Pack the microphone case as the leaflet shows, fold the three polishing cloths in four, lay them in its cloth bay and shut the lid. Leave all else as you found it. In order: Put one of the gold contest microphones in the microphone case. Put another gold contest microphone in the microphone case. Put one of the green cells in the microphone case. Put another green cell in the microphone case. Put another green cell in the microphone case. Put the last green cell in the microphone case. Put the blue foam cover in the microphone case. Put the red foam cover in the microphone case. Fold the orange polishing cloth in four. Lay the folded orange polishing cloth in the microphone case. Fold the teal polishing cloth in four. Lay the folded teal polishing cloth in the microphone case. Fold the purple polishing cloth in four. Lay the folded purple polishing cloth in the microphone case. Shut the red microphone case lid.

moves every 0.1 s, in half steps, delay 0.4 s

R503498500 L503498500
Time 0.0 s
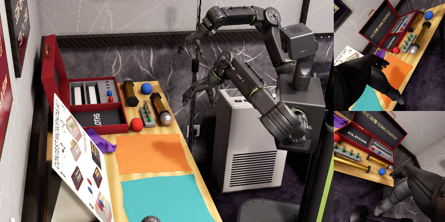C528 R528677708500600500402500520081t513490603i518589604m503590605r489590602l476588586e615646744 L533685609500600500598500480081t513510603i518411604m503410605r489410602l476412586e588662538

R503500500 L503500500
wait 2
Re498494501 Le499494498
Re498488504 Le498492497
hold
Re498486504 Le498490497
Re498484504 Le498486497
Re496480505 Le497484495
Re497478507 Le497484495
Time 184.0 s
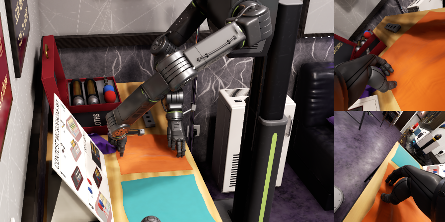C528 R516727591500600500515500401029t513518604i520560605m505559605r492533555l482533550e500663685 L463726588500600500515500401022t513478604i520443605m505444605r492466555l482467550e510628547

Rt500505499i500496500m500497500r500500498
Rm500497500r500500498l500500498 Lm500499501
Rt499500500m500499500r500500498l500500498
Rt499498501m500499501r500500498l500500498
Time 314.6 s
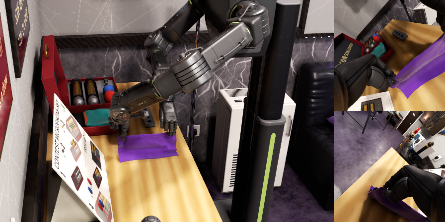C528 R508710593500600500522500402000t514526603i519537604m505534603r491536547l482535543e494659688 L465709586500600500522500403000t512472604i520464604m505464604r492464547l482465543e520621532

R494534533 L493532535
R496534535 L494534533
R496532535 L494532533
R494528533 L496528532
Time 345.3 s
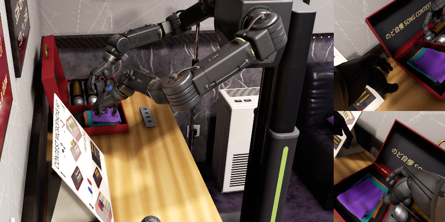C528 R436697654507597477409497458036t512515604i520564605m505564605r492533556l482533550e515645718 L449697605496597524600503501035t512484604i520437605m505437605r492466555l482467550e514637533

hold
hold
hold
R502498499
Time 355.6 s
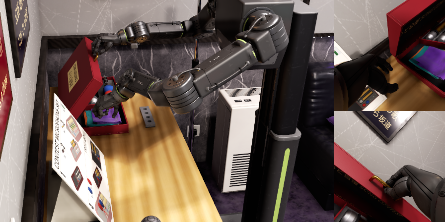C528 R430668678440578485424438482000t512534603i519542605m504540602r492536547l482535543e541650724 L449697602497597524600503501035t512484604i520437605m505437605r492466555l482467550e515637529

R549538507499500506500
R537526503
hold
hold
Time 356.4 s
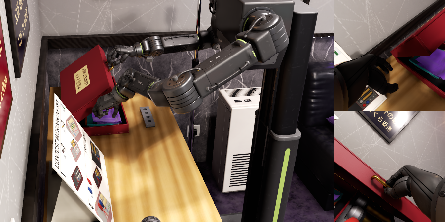C528 R444680681434574484428433483000t511534604i519541605m504540602r492536547l482535543e560658718 L449697602496597524600503501035t512484604i520437605m505437605r492466555l482467550e515637529

R541544503499500506500
R541548503499500506500
R540550504499500506500
R538552502499500506500
R536554502499500506500
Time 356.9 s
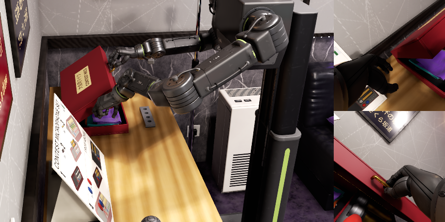C528 R446683682433573484429432483000t511534604i519541605m504540602r492536547l482535543e562659717 L449697602497597524600503501035t512484604i520437605m505437605r492466555l482467550e515637529

R533554501499500506500
R530552501499500506500
R527548500
R523546498498500504500
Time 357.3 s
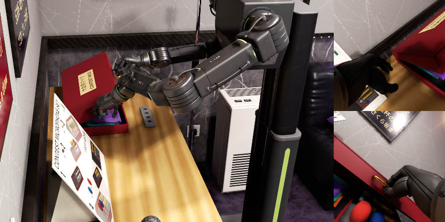C528 R451692683431570483432429484000t511534604i519541605m504540602r492536547l482535543e569663710 L449697602496597524600503501035t512484604i520437605m505437605r492466555l482467550e515637529

R520542498
R518538497500500503500
R515532497500500503500t502525487i496485493m500492496
R515528497
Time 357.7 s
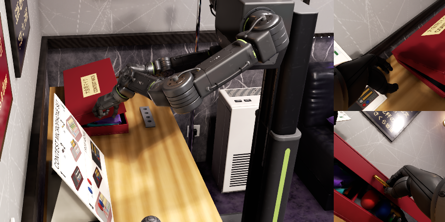C528 R455701684428568483434426484000t511535604i519542605m504540602r492536547l482535543e572667704 L449697602496597524600503501035t512484604i520437605m505437605r492466555l482467550e515637529

R514524495500500503500
R514522495i495486494
R514520495501498502500
R512516496501498502500
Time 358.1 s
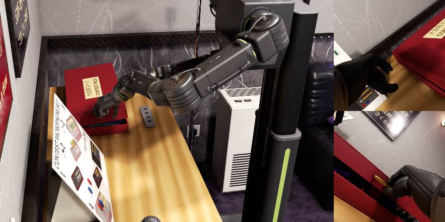C528 R457707684427566482436425485000t511535604i519541605m504540602r492536547l482535543e572669701 L449697602496597524600503501035t512484604i520437605m505437605r492466555l482467550e515637530

R511514495
R509510496t503525487i495485493
R509508496
hold
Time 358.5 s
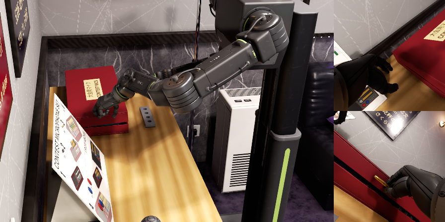C528 R457712684426564482437424485000t511535604i520542605m503539603r492536547l482535543e572671698 L449697602496597524600503501035t512484604i520437605m505437605r492466555l482467550e515637529

hold
Ri494486494
hold
R509506496
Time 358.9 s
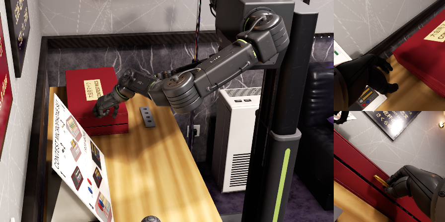C528 R458713684425564481438423485000t511535604i521542605m503539603r492536547l482535543e571671698 L449697602496597524600503501035t512484604i520437605m505437605r492466555l482467550e515637530

R509508496
R508510494
R508510494t504524487i494485492
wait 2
R508504494
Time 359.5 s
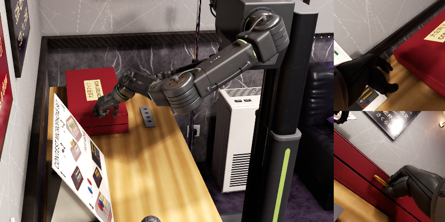C528 R458714684425564481438423485000t511535604i521542606m503539602r492536547l482535543e571671698 L449697602496597524600503501035t512484604i520437605m505437605r492466555l482467550e515637530

hold
hold
R508506494
R508508494
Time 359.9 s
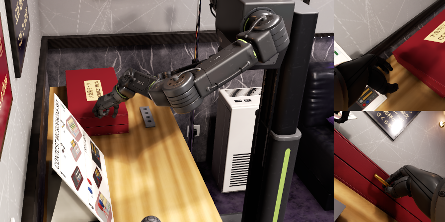C528 R458715685425564481438423485000t512537603i522541605m503538602r492536547l482535543e570671698 L449697602496597524600503501035t512484604i520437605m505437605r492466555l482467550e515637530

R508508494
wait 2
Rt503521489i493485493
hold
R508506494t502516493i494488495m501495497 L507496495t500502500i500499500m500499500
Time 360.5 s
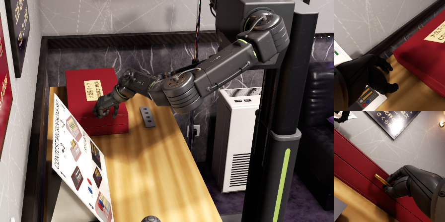C528 R458715685425564481438423485000t512537603i522541605m503538602r492536547l482535543e570671697 L449697602496597524600503501035t512484604i520437605m505437605r492466555l482467550e515637530

R507504495t501505498i498495498m500498499 L522494487498498504500
R507500495t500499500i499498499m500501500 L541488475493496507500t500502500i500498500m500498500
R507498495i499501500 L556484468493494510500
R505496497t500499500i500501500m500502500 L559482463491494511500t500502500i500498500m500498500
R504496499t499498500i500502500m500502500 L559484463491494511500
R504496499t499494500i501505498m499506500r500499501l500500501 L559484463491494511500t500502500i500498500m500498500e529500462
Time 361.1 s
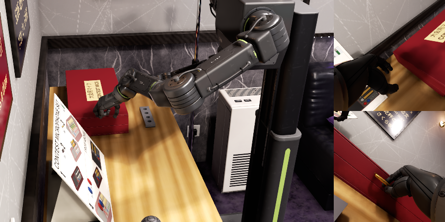C528 R458716685425564481438423485000t513537603i523543606m503538602r492536547l482535543e570672697 L451697601495597523600505502038t512486604i520436605m505436605r492466555l482467550e516637529

R506496498t499485500i500513499m500514501r500500503l500499503 L560486464493492510500e530498464
R506496498t500485501i499512500m501517501r500498505 L559486463493492510500t501502500i500498500
R506496498t500491501m502514502r500499503l501498503 L562494456491492509500i500499500
R506496501t501498501i497502500m502505501r500498503l501499503 L565502446490492510500i500499500m500499500
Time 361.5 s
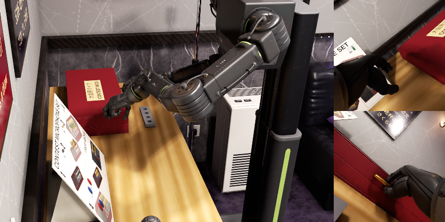C528 R458715685426564482438423485000t513534603i523545606m503542603r492536547l482535543e570671698 L461694594487598517599512505041t512488604i520434605m505434605r492466555l482467550e521638521

R511490502t500498501i498503500m502502501r500499503l501499503 L567506440491492511500
R518484504 L569508438491492511500i500499500m500499500e556504455
R532472507t500494500i500506500m501505500r500500502 L569508438493492510500e557500457
R544462510t500498500i500502500m500502500l500500501 L569508438493492510500t500501500i500499500m500499500e559496458
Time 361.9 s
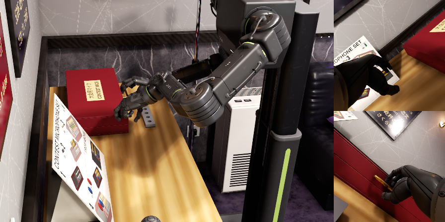C528 R459715685426564482438423485025t512521604i522557605m504559605r492534551l482533547e571671698 L471692587480597512598519509044t513489604i520432605m505432605r492466555l482467550e527639514

R554454513t500494500i500506500m500506500r500500501 L569508438493492510500e563496460
R556452514t500498500i500502500m500502500 L569508438491492511500t500501500i500499500m500499500e564494462
R550458511t500493500i500507500m500507500 L569508438491492511500e570498464
R539466509t501498500i500501500m500501500 L567510440493492510500t500501500i500499500m500499500e583502468
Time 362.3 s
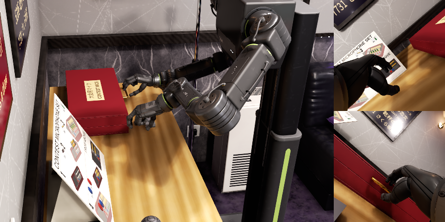C528 R462711685426564482437424485032t512517605i520562605m505562605r492533554l482533549e574669699 L482693576473596506596526513046t513490604i520431605m505431605r492466555l482467550e537639506

R530474508t501494500i500505500m500505500 L567510440493490510500e595506471
R526476506 L566510438493490510500t500501500i500499500e601504477
R520484503 L569508438491490511500e601498480
L564508442490492510500e590490482
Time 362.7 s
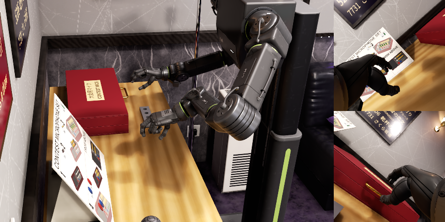C528 R472704687426565482437424485042t512512605i520567605m505567605r492533555l482533550e584664702 L493695564466594500593533516047t513490604i520431605m505431605r492466555l482467550e548639499

L545506460e561490489
L522504479
hold
L500500500
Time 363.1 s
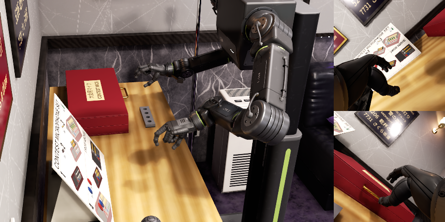C528 R476700688426564482437424485049t513508605i520570605m505570605r492533555l482533550e589660703 L505696553461592494590540519049t513491604i520430605m505430605r492466555l482467550e565639494

hold
R501500502
hold
hold
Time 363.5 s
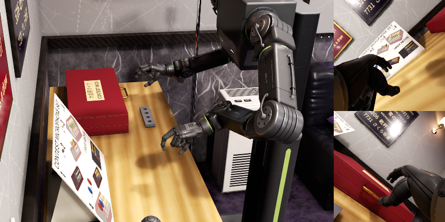C528 R476700688426564482438423485050t513508605i520570605m505570605r492533555l482533550e590660703 L509697549459591491589542520049t513491604i520430605m505430605r492466555l482467550e573638492

hold
hold
hold
hold
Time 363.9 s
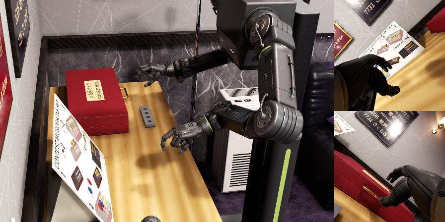C528 R476700689426564482438423485050t513508605i520570605m505570605r492533555l482533550e590660703 L509697549459591491589542520049t513491604i520430605m505430605r492466555l482467550e573638492

hold
hold
hold
hold
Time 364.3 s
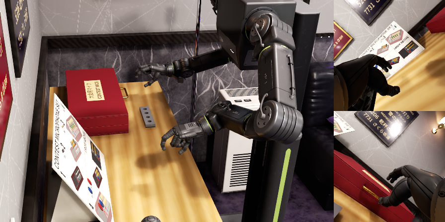C528 R476700689426564482438423485050t513508605i520570605m505570605r492533555l482533550e590660703 L509697549459591491589542520049t513491604i520430605m505430605r492466555l482467550e573638492

done
